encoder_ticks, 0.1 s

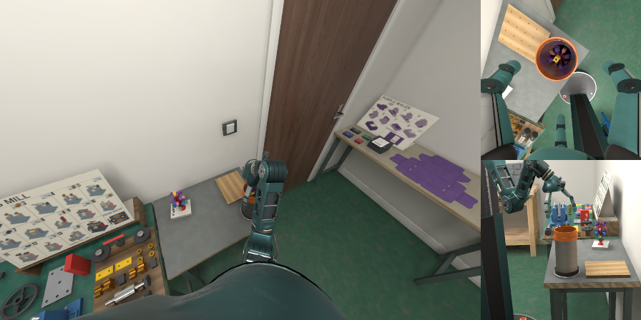R joints -7 23 125 28 -105 152, 490 104 300, 15 3 -99, -62 -77 -12, 140, tips 0 -79 152, 68 39 152, -68 39 153. Torso joints 835. Base. Head 20 47. Camera 104 27 880, 64 23 -73, 34 -94 0
1967,2304,3469,2367,852,3782,140,0,-79,152,68,39,152,-68,39,153,835,0,0,2048,2275,2582

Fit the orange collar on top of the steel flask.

1973,2286,3533,2378,838,3793,140,0,-79,153,68,40,152,-69,40,152,835,0,0,2048,2276,2583
